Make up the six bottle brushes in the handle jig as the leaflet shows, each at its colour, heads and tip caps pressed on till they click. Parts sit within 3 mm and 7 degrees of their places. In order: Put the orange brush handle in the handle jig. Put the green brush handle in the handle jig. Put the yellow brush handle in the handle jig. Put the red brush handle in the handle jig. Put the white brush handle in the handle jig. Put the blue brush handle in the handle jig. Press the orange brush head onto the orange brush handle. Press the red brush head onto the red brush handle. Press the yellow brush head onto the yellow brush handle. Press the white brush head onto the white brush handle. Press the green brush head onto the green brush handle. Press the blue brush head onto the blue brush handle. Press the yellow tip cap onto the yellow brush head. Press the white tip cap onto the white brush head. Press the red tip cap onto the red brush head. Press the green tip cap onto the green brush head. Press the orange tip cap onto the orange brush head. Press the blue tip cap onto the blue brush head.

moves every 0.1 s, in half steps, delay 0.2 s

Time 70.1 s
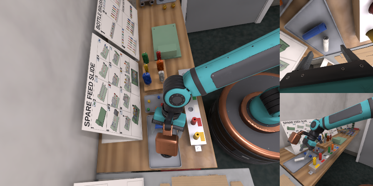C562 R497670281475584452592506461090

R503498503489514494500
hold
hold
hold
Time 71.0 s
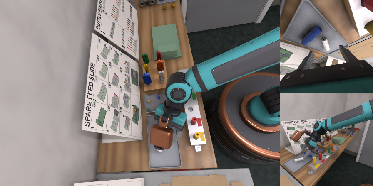C562 R497669282473582449589500453052

hold
hold
R501506499
R501522496
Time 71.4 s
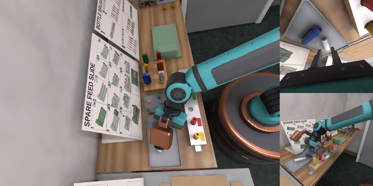C562 R497670282473582449589500453030

R499538493
R499544493
R499538493
R499530496
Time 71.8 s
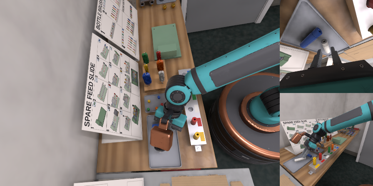C562 R497675281474582449589500453030

R500520497
hold
hold
hold
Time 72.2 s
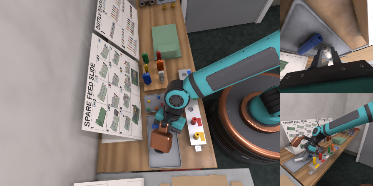C562 R496679280474582449589500453030

R503498500500502500471
hold
hold
hold
R500494500
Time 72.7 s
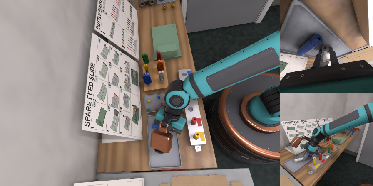C562 R496680280473582450588500453019

R500476500
R501456501
R504440501501498501500
R506438503504496504500
